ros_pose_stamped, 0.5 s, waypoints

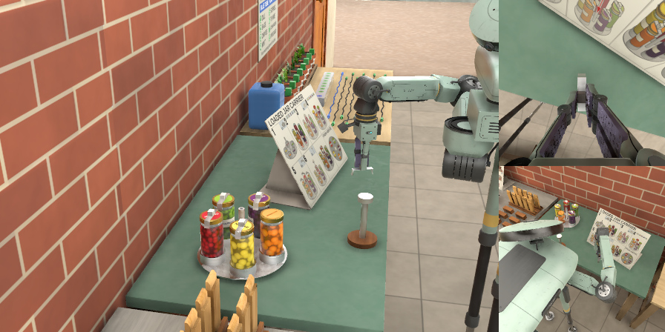R 504 -175 89, 0 -1 -100, 32 -95 1, 13. Base. Camera 470 1600 848, 20 -89 -40, -98 -22 -1
pose: {position: {x: 0.5043, y: -0.1752, z: 0.0887}, orientation: {x: 0.986, y: 0.164, z: -0.003, w: 0.005}}
gripper: {position: 0.0130}
base: {forward: 0.0000, left: 0.0000, turn_left: 0.000}

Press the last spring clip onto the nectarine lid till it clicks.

pose: {position: {x: 0.5800, y: 0.0041, z: 0.1486}, orientation: {x: 0.926, y: 0.378, z: 0.001, w: -0.001}}
gripper: {position: 0.0002}
base: {forward: 0.0000, left: -0.0002, turn_left: 0.000}
